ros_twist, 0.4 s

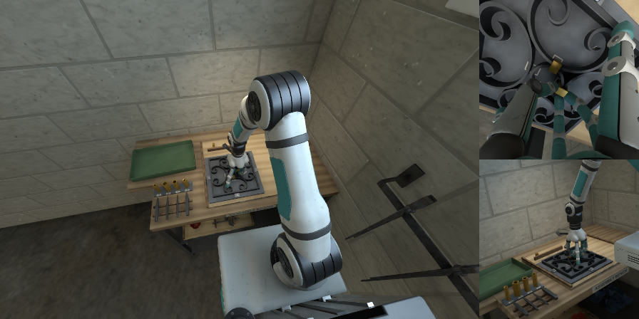R 530 87 59, 0 0 -100, -37 -93 0, 14, tips 0 -15 147, 107 -35 134, 10 14 146, -7 10 146, -103 -33 138. Base. Camera 16 174 854, 59 -11 -80, -18 -98 0

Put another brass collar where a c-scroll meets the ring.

twist: {linear: {x: 0.000, y: 0.000, z: -0.003}, angular: {x: 0.00, y: 0.00, z: 0.00}}
gripper: {position: 0.010}
thumb: {thumb_x: 0.000, thumb_y: 0.000, thumb_z: 0.000}
index: {index_x: 0.000, index_y: 0.000, index_z: 0.000}
middle: {middle_x: 0.000, middle_y: 0.000, middle_z: 0.000}
ring: {ring_x: 0.000, ring_y: 0.000, ring_z: 0.000}
little: {little_x: 0.000, little_y: 0.000, little_z: 0.000}
cmd_vel: {linear: {x: 0.000, y: 0.000}, angular: {z: 0.000}}
